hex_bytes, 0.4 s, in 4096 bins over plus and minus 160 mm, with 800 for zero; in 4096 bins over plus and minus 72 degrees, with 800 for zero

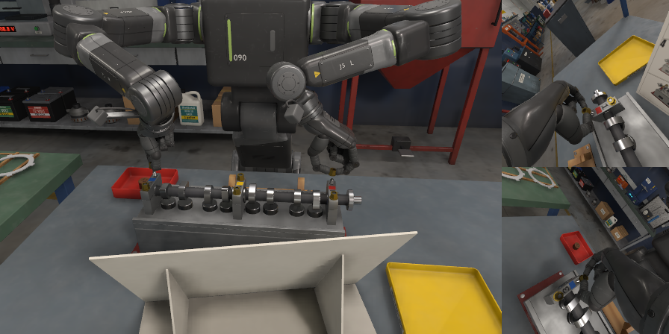R -224 399 697, 1 100 0, -39 0 92, 2, tips 18 33 107, 20 56 109, 6 45 62, -10 42 56, -22 41 51. L 163 401 650, 0 100 0, -99 0 12, 3, tips 18 -33 107, 19 -56 109, 6 -45 63, -10 -43 56, -22 -41 51. Base. Camera 582, -1 50 86, 100 2 0

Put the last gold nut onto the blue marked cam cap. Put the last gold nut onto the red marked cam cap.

8078028117FF8047F6FFF80080080080080080080080080080080080080080080080180580D800800800FF4800800800800800800800800800800800800800800800800800800
